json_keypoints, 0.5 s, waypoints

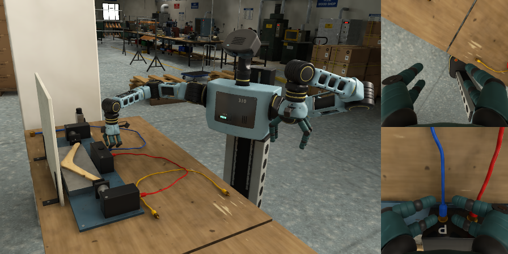R 345 -542 837, 2 -1 -100, 44 90 0, 23, tips 19 -20 109, 19 19 109, -19 20 108, -19 -20 108. L 394 307 1106, 0 0 -100, 0 -100 0, 76, tips 19 46 131, 19 -47 131, -19 -47 131, -19 47 131. Base. Camera 1346 497 1466, -81 -48 -34, -52 85 4
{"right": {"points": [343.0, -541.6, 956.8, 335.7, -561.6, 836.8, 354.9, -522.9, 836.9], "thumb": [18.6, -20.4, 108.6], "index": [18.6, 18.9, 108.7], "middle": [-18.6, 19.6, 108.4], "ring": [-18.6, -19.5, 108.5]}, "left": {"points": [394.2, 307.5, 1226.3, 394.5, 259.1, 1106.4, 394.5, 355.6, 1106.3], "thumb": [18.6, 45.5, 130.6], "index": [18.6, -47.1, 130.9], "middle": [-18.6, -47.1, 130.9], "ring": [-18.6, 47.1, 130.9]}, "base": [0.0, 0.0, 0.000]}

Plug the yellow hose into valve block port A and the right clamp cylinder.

{"right": {"points": [398.7, -446.4, 986.1, 397.7, -468.5, 866.1, 402.1, -423.9, 866.2], "thumb": [18.6, -20.4, 109.5], "index": [18.6, 20.9, 109.7], "middle": [-18.6, 20.6, 109.4], "ring": [-18.6, -21.0, 109.1]}, "left": {"points": [394.9, 307.1, 1225.4, 395.1, 280.7, 1105.5, 395.1, 333.2, 1105.4], "thumb": [18.6, 22.3, 109.0], "index": [18.6, -24.0, 109.7], "middle": [-18.6, -24.0, 109.7], "ring": [-18.6, 24.1, 109.6]}, "base": [0.1, 0.0, 0.000]}
